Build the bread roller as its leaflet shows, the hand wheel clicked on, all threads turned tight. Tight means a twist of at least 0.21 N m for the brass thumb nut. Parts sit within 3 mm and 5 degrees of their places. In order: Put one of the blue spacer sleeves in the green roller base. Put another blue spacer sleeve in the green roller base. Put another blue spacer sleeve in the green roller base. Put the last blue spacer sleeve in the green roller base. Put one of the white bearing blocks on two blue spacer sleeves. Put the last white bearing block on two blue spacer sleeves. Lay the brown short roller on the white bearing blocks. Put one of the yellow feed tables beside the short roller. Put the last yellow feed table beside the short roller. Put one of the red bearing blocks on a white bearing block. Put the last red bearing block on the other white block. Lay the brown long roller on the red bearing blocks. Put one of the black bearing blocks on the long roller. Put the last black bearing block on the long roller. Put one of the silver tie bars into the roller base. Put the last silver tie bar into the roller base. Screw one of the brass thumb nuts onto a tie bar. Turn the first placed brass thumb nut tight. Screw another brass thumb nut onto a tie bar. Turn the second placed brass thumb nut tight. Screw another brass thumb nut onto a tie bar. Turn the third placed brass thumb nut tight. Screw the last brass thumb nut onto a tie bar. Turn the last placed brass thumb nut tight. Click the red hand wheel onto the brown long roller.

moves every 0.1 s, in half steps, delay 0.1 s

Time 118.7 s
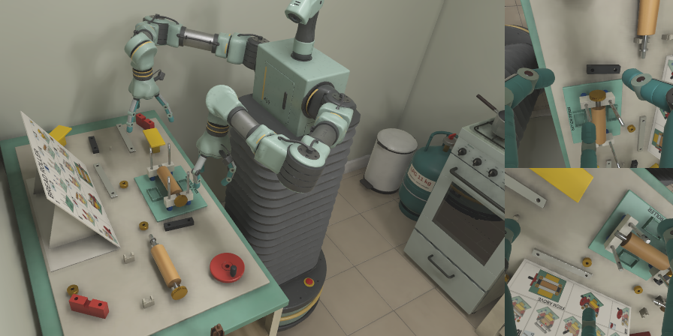C539 R428702546500600500560500420142t500418647i571541647m429541647e422656615 L490703481489598487451483414078t500547647i541476647m459476647e550653443

B505460565
B504465557
B503471548
B502478537
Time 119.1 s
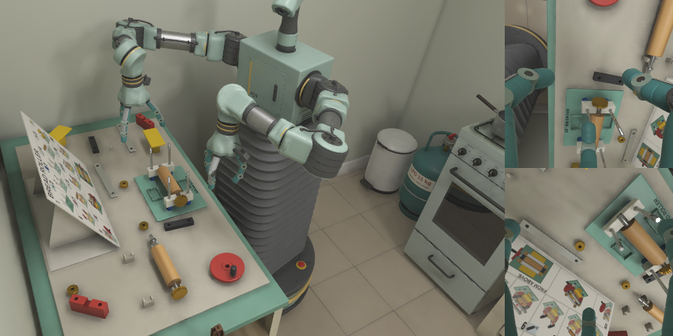C539 R424703536500600500573500432142t500418647i571541647m429541647e407656602 L497703482491598485467483407078t500547647i541476647m459476647e562653455

B501485525
B500493512
hold
hold
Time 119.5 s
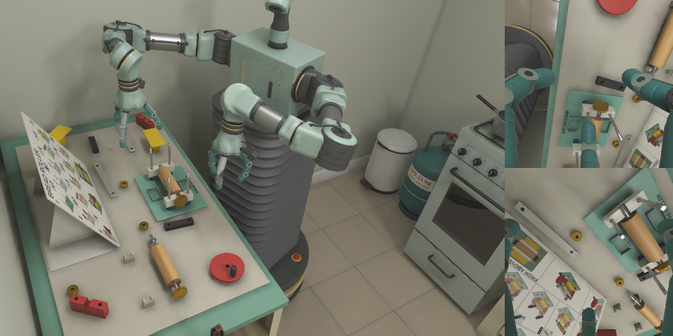C539 R424703532500600500576500435142t500418647i571541647m429541647e403655598 L499703483492598484471483406078t500547647i541476647m459476647e566653459

hold
hold
hold
hold
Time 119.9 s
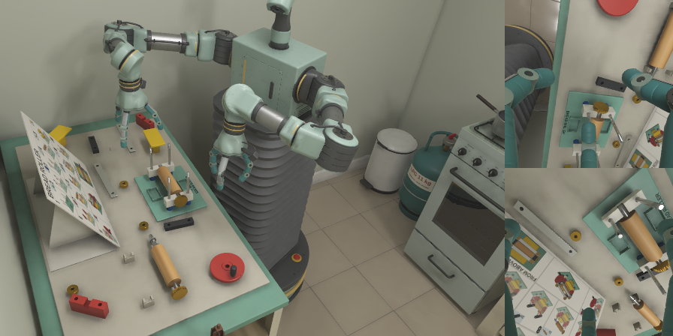C539 R425702532500600500576500435142t500418647i571541647m429541647e403656598 L499703483492598485471483406078t500547647i541476647m459476647e565653459

hold
hold
R480494512500496500500t500502500i499499500m501499500
R456492524500494500500t500510500i492495500m508495500
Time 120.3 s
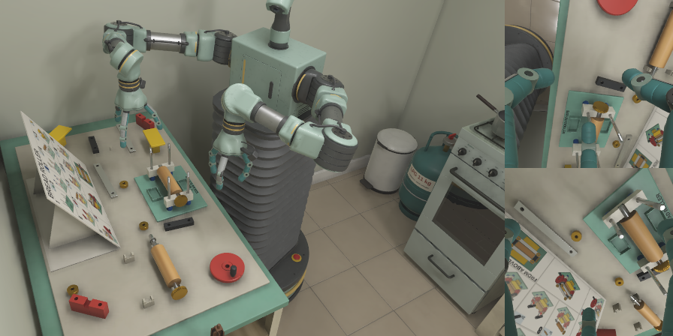C539 R423702533500600500577500436142t500420647i570540647m430540647e403655599 L499703483492598485471483406078t500547647i541476647m459476647e565653459

R423488539500490500500t500512500i490494500m510494500
R404486551500486500500t500510500i491495500m509495500
R389484558500484500500t500507499i491495499m509495499
R386486560500484500500t500506500i491495500m509495500
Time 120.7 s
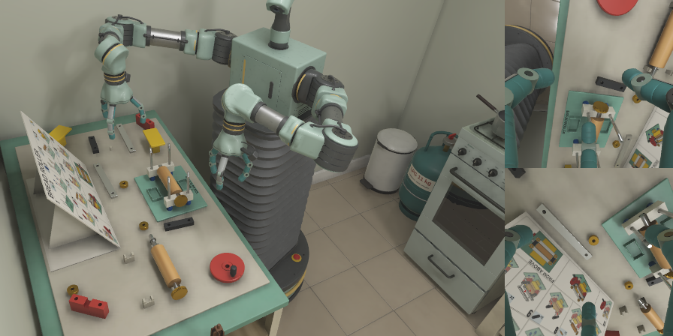C539 R408701541501600500581500442119t500432647i558533647m442533647e402653610 L499703483492598484471483406078t500547647i541476647m459476647e565653459

R383488561499484502500t500505500i491495500m509495500
R383492561499482502500t500506500i496498500m504498500
R384494559499482502500t500507500i496498500m504498500
R384494559499482502500t500498500i497498500m503498500
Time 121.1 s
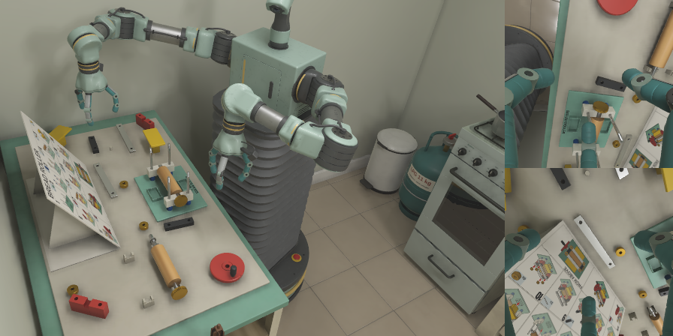C539 R386699551501600500587499451102t500440647i551529647m449529647e402651619 L499703483492598484471483406078t500547647i541476647m459476647e565653459

R384496559501482503500t500505500i486492499m514492499
R386500560501482503500t500503500i499499500m501499500
R389512558501482503500t500502500i500501500m500501500
R395532556499482502500t500501500i506503500m494503500
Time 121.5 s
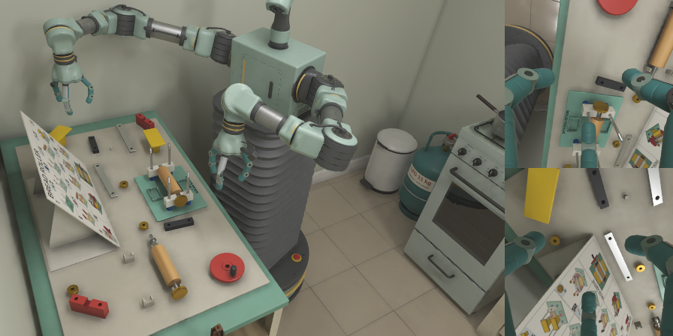C539 R362701563500600500592500462093t500442647i546527647m454527647e402650621 L499703483492598484471483406078t500547647i541476647m459476647e565653459

R408562547500482500500i503502500m497502500
R426588538501482503500
R445604528501482503500t500501500
R459604522501486503500
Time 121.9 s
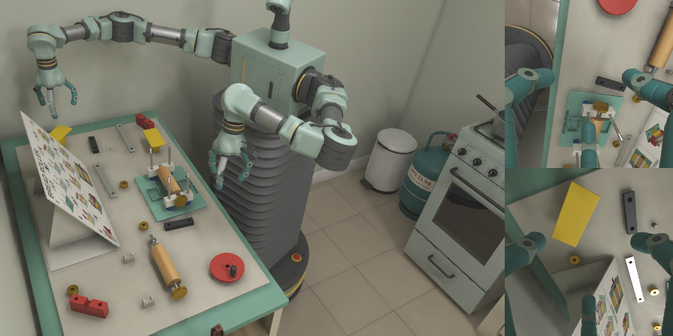C539 R348717569500600500596500472096t500444647i548528647m452528647e401657618 L499703483492598484471483406078t500547647i541476647m459476647e565653459

R477588513499490502500
R492564507
R501534503
R504512502
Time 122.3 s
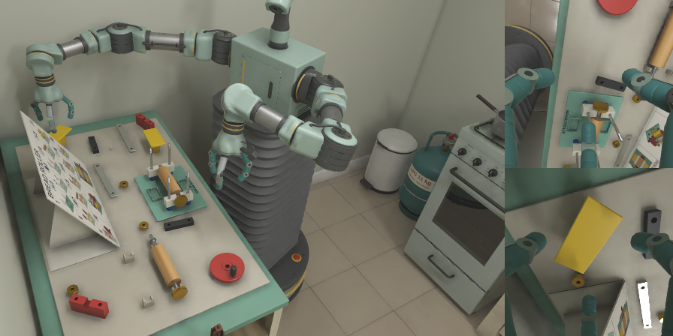C539 R346728570500600500597500475096t500444647i548528647m452528647e401664616 L499703483492598484471483406078t500547647i541476647m459476647e565653459

hold
hold
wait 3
R506496501
hold
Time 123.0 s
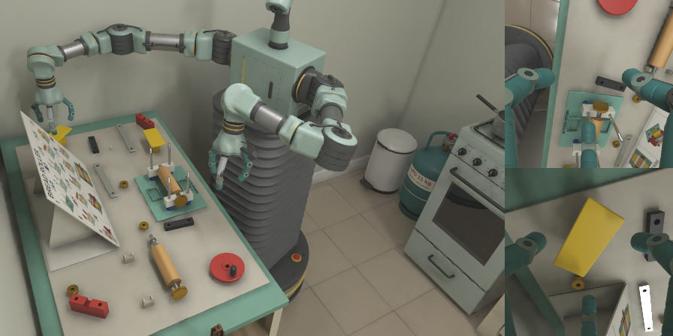C539 R346728570500600500597500475096t500444647i548528647m452528647e401665616 L499703483492598484471483406078t500547647i541476647m459476647e565653459

hold
hold
R506512501
R507530499
R507546499
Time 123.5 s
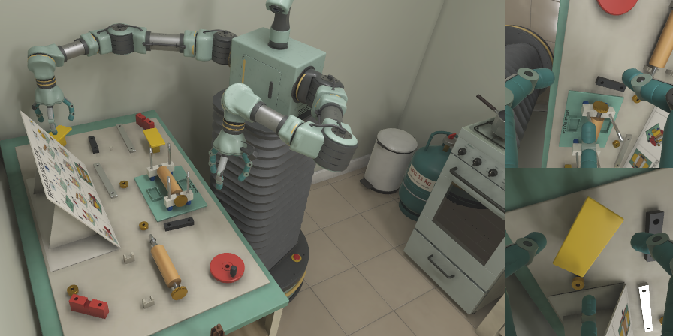C539 R346731571500600500597500475096t500444647i548528647m452528647e400666617 L499703483492598484471483406078t500547647i541476647m459476647e565653459

R505550498500500500500
R504544500
R506534501
R504518500
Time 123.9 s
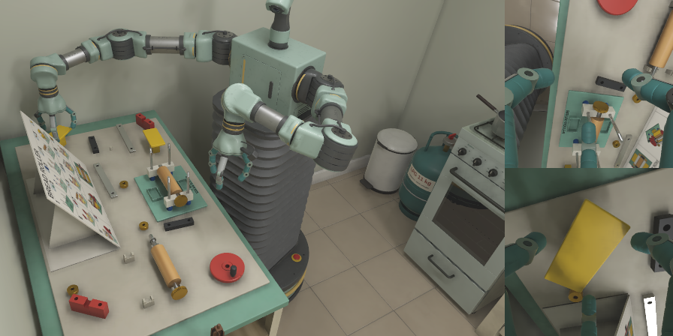C539 R346739570500600500597500475096t500444647i548528647m452528647e401671616 L499703483492598484471483406078t500547647i541476647m459476647e565653459

hold
R504498500500500500500
hold
hold
Rt500511500i491495500m509495500
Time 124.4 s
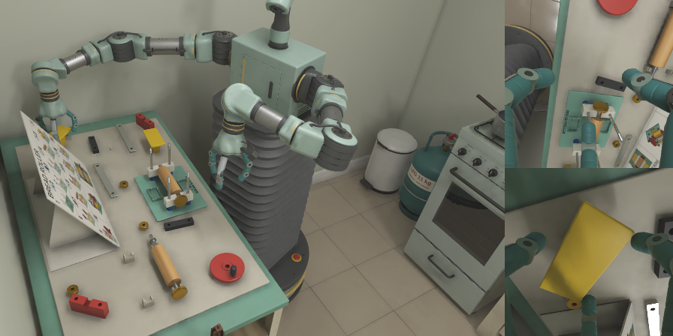C539 R347741570500600500597500475095t500444647i548528647m452528647e401671616 L499703483492598484471483406078t500547647i541476647m459476647e565653459

Rt500517500i488493500m512493500
Ri488493500m512493500
hold
Rt500508499i491494499m509494499
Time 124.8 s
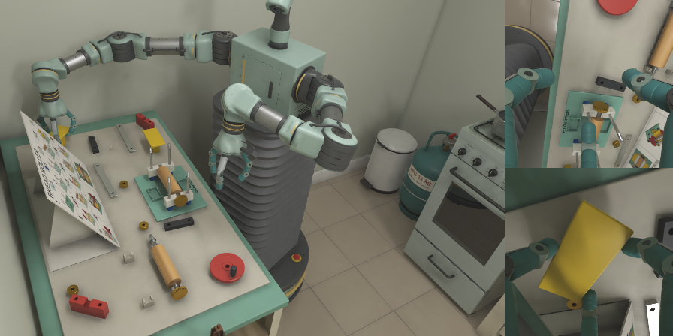C539 R347741570500600500597500475072t500456647i538523647m462523647e401671616 L499703483492598484471483406078t500547647i541476647m459476647e565653459

Rt500512498i489491498m511491498
Rt500516496i489490497m511490497
Rt500519496i490488497m510488497
Rt500521495i491487497m509487497
Rt500522495i492485497m508485497
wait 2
R517480493500496500500
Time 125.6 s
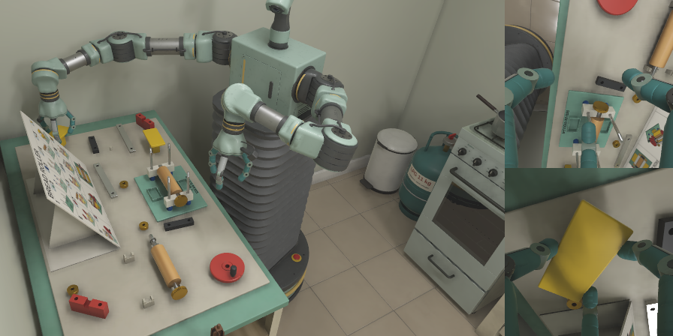C539 R347741570500600500597500475066t500457647i534521647m466521647e401671616 L499703483492598484471483406078t500547647i541476647m459476647e565653459

R533460483500492500500
R552436473500488500500
R565420466500484500500
R575410460500480500500
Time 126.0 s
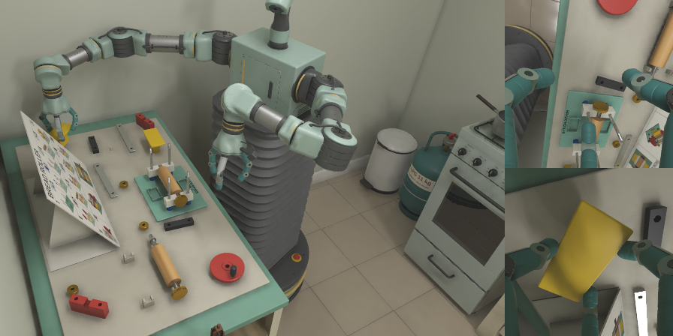C539 R354732566500600500598500481066t500457647i534521647m466521647e400666620 L499703483492598484471483406078t500547647i541476647m459476647e565653459

R577404456500478500500
R578404457500480500500
R578406457500480500500
R582410455500480500500
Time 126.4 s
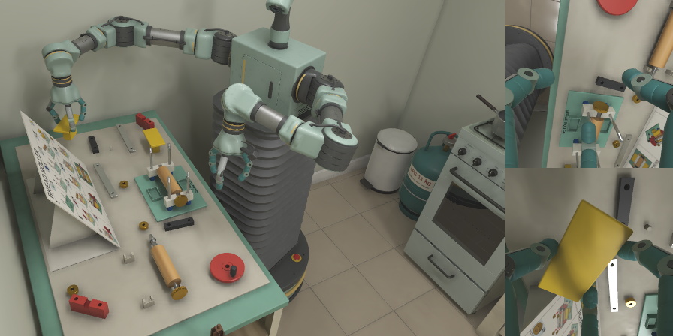C539 R367716558500600500600500494066t500457647i534521647m466521647e401658621 L499703483492598484471483406078t500547647i541476647m459476647e565653459

R586414452500478500500
R592424448500478500500
R598438445500476500500
R603458441500478500500
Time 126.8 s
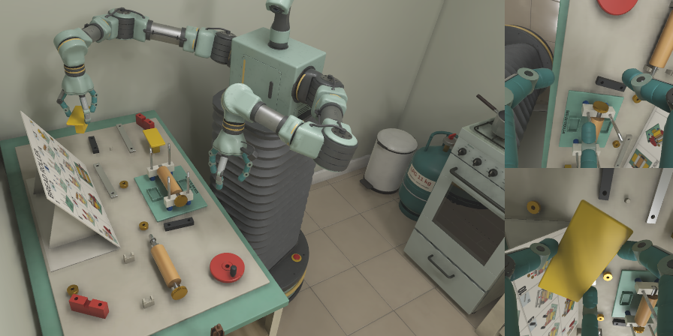C539 R383702549499600500600501508066t500457647i534521647m466521647e402650618 L499703483492598484471483406078t500547647i541476647m459476647e565653459

R607474441500478500500
R611488438500478500500
R611498438500478500500
R611508438500478500500
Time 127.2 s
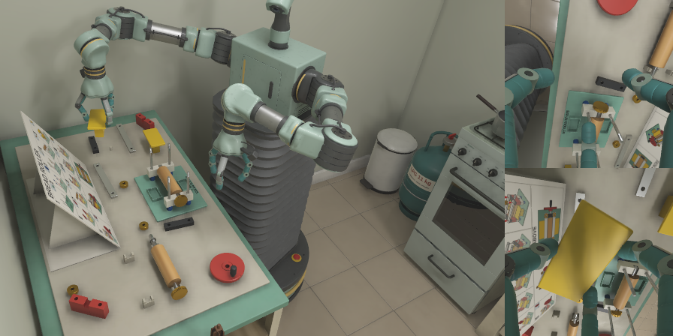C539 R405700537499600500597501523066t500457647i534521647m466521647e403648609 L499703483492598484471483406078t500547647i541476647m459476647e565653459

R608516439500480500500
R608524439500480500500
R605528440498480499500
R605534441498478499500
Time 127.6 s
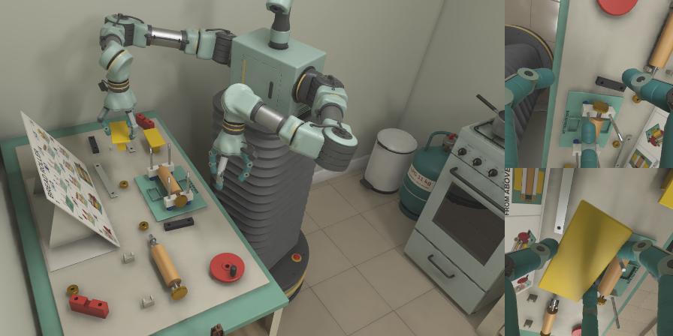C539 R422704527499600500594501534066t500457647i534521647m466521647e405650595 L499703483492598484471483406078t500547647i541476647m459476647e565653459

R605536441498478499500
R601536444500480500500
R592534448500482500500
R568534465500486500500
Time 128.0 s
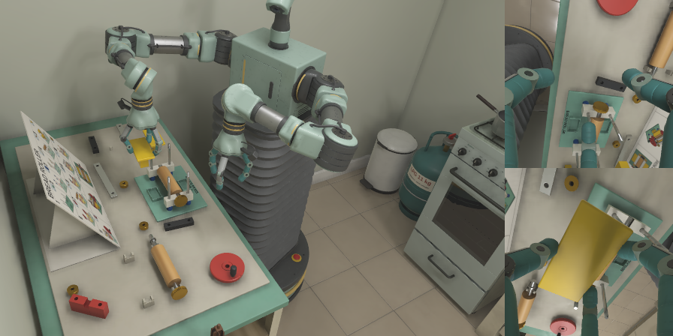C539 R439711517499600500589501546066t500457647i534521647m466521647e410655580 L499703483492598485471483406078t500547647i541476647m459476647e565653459

R540534480
R517524493
hold
hold
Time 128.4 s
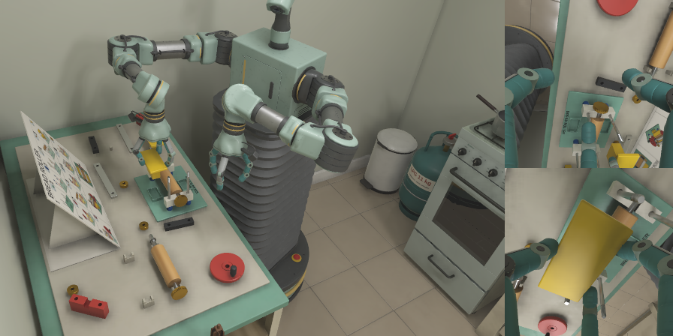C539 R445716514499600500587501549066t500457647i534521647m466521647e412658576 L499703483492598485471483406078t500547647i541476647m459476647e565653459

hold
hold
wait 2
R498496504
R497498505
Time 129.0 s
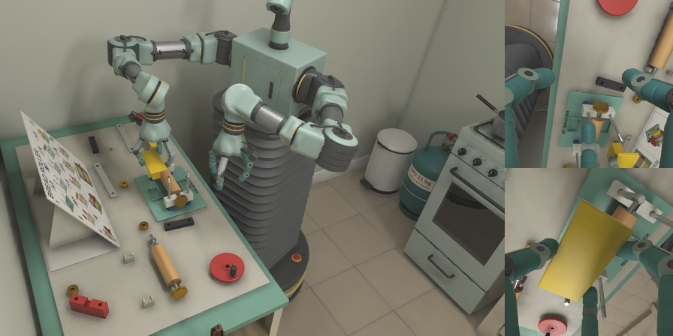C539 R445716514499600500587501549066t500457647i534521647m466521647e412658576 L499703482492598485471483406078t500547647i541476647m459476647e565653459

hold
hold
hold
R500518500499498502500
R500542500
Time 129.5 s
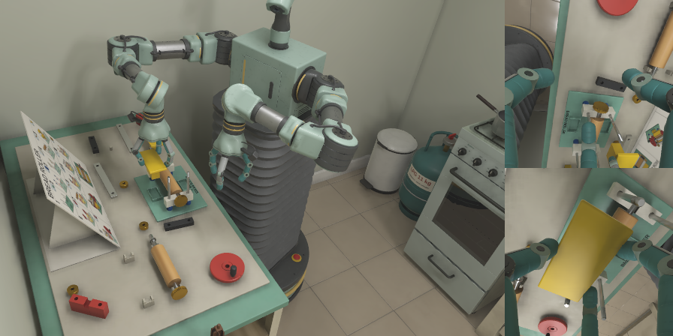C539 R444716514499600500587501549066t500457647i534521647m466521647e411658576 L499703483492598485471483406078t500547647i541476647m459476647e565653459

R502570501
R502582501
R502576501
R501558503
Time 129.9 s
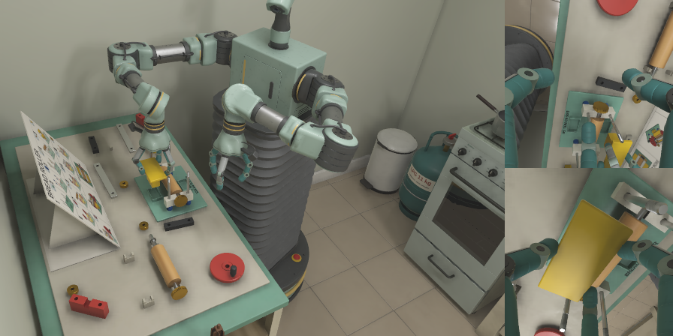C539 R444729514498600500587502550066t500457647i534521647m466521647e411667576 L499703482492598485471483406078t500547647i541476647m459476647e565653459

R501532503
hold
hold
hold
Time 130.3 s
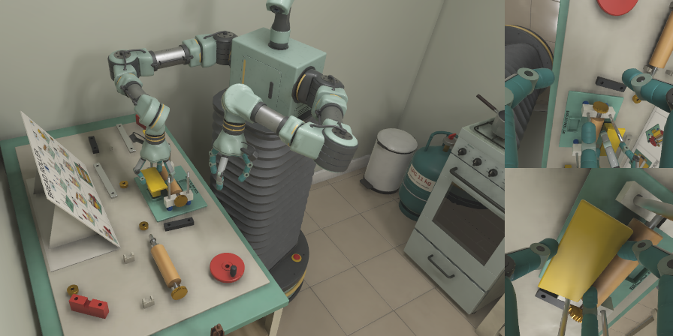C539 R444735514498600499587502550066t500457647i534521647m466521647e411670576 L499703483492598485471483406078t500547647i541476647m459476647e565653459

hold
R501502503
R501506503
R501510503
R501510503
